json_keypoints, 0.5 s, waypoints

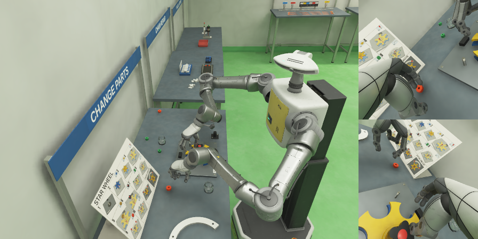R 584 -46 98, 0 0 -100, 95 32 0, 49, tips 14 20 134, 26 86 135, 7 86 135, -10 43 71. L 661 178 93, 0 0 -100, -85 53 0, 42, tips 14 -22 134, 26 -79 135, 7 -80 135, -11 -43 71. Base. Camera 696 1084 1070, -4 -83 -56, -100 8 -5
{"right": {"points": [584.4, -46.2, 218.3, 551.6, -57.1, 98.3, 617.0, -35.3, 98.3], "thumb": [13.7, 20.5, 133.7], "index": [25.5, 85.8, 135.4], "middle": [6.7, 85.5, 135.4], "ring": [-10.3, 43.2, 71.0]}, "left": {"points": [661.3, 178.1, 212.5, 634.7, 194.6, 92.7, 687.0, 161.9, 92.4], "thumb": [13.8, -21.6, 133.8], "index": [25.6, -79.4, 135.5], "middle": [6.6, -79.6, 135.3], "ring": [-10.7, -43.2, 71.1]}, "base": [0.0, 0.0, 0.000]}

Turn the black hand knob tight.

{"right": {"points": [544.2, -49.3, 216.9, 509.0, -66.8, 97.0, 579.2, -32.3, 96.9], "thumb": [12.3, 10.8, 134.7], "index": [25.5, 86.2, 135.4], "middle": [6.6, 85.3, 135.4], "ring": [-10.3, 43.2, 71.1]}, "left": {"points": [660.3, 178.1, 213.0, 634.6, 194.3, 92.9, 686.2, 161.1, 93.1], "thumb": [13.5, -21.5, 133.8], "index": [25.7, -79.7, 135.5], "middle": [6.7, -79.4, 135.3], "ring": [-10.7, -43.6, 70.4]}, "base": [-0.1, -0.1, 0.000]}
